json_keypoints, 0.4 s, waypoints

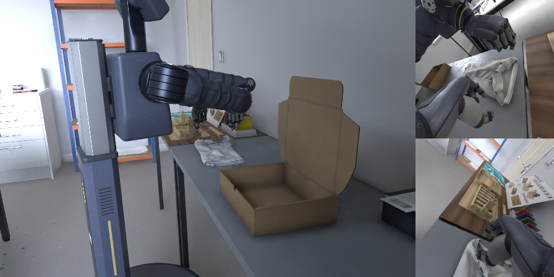R 399 290 86, 0 0 -100, 37 93 0, 19, tips 15 23 124, 15 71 126, 6 43 74, -10 40 66, -22 39 59. L 576 221 85, 0 1 -100, 91 42 0, 18, tips 15 -24 124, 15 -70 125, 6 -44 74, -10 -41 66, -22 -39 59. Base. Camera -265 -1088 433, 45 86 -25, 88 -47 -4
{"right": {"points": [398.8, 289.7, 205.8, 391.8, 272.3, 85.7, 406.0, 308.1, 85.8], "thumb": [15.1, 23.5, 124.4], "index": [15.2, 70.6, 125.7], "middle": [6.2, 43.4, 74.2], "ring": [-9.8, 40.1, 65.7], "little": [-21.6, 39.4, 59.4]}, "left": {"points": [576.5, 220.0, 205.0, 593.6, 228.7, 85.0, 558.9, 212.5, 85.0], "thumb": [15.1, -23.6, 124.2], "index": [15.2, -70.3, 125.4], "middle": [6.2, -43.7, 74.0], "ring": [-9.9, -40.7, 66.0], "little": [-21.6, -39.1, 59.3]}, "base": [0.0, 0.0, 0.000]}

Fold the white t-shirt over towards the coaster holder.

{"right": {"points": [389.8, 271.8, 228.9, 380.8, 255.0, 108.9, 399.2, 288.8, 109.0], "index": [14.5, 70.5, 125.9], "middle": [5.8, 43.7, 73.6], "ring": [-9.8, 40.2, 65.3], "little": [-21.4, 39.0, 59.8]}, "left": {"points": [574.9, 200.2, 229.2, 586.9, 215.3, 109.2, 563.6, 184.6, 109.2], "thumb": [15.4, -23.6, 124.8], "index": [14.9, -70.3, 126.0], "middle": [6.1, -43.9, 74.1], "ring": [-9.9, -40.7, 66.1], "little": [-21.6, -39.3, 59.1]}}
